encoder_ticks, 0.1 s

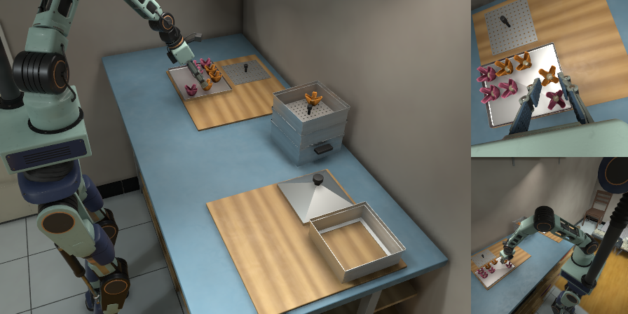R joints -60 50 -29 102 15 12 31, 550 301 922, 45 -1 -89, -3 -100 -1, 43. Torso joints 446. Base. Camera 118 -1148 1822, 28 71 -65, 93 -37 0
1366,2613,1715,3213,2224,2185,2400,43,446,0,0,2048

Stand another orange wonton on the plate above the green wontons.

1383,2566,1708,3225,2207,2211,2377,41,446,0,0,2048
